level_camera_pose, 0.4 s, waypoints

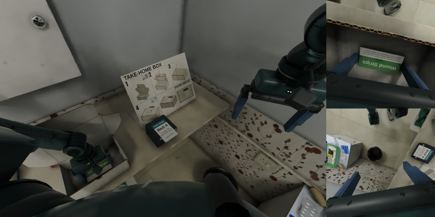R 243 269 223, 0 100 0, -94 0 33, 110. L -281 614 235, 1 100 0, -81 1 -59, 110. Base. Head 19 46. Camera 633, 0 72 70, 100 0 0
R561567306500600500406500533110 L430654309501600500419501441110 B500500500 E500500

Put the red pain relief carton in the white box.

R561568306 L437629314491600502421495439070 E499499
